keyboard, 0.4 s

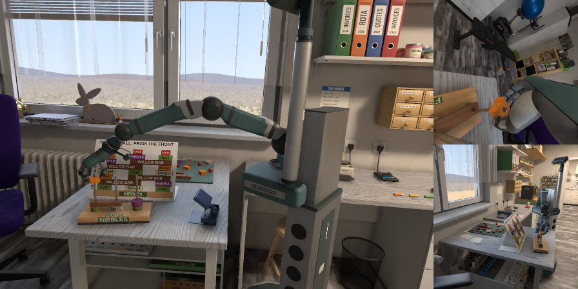R -487 413 1068, -21 92 33, -84 0 -55, 33, tips 15 22 124, 24 70 125, 6 70 125. Base. Camera 1341, 1 23 97, 100 -4 0

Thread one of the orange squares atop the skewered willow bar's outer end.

> d1 f15 i5 q6 j4 x15
